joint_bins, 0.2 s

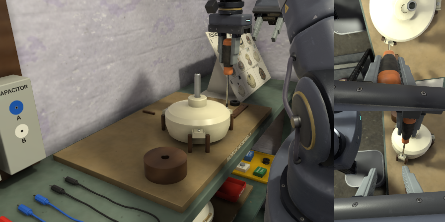R joints 72 9 37 97 15 89 -127, 330 -341 278, 1 70 -71, 100 0 1, 46. L joints -58 56 -9 65 -5 75 130, 386 -206 229, 0 0 -100, 97 -24 0, 29. Torso joints 543. Base. Camera 60 577 405, 53 -77 -37, -83 -56 -3

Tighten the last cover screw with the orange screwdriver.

128 128 128 128 128 128 128 108 134 128 140 128 118 128 77 1 128 128 128 128
